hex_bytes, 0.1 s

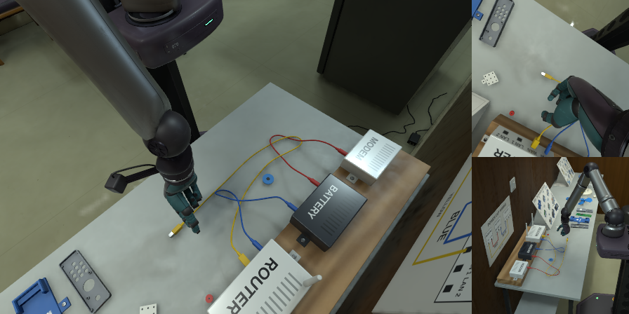R -135 520 153, 34 70 -62, -54 69 48, 14, tips 15 26 124, 15 68 125, 7 44 74, -10 40 66, -22 40 59. Base. Camera 621, -6 85 53, 100 7 0

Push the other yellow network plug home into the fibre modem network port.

80A8407F77468877E7D90800800800800800800800800800800800800800800800800800800
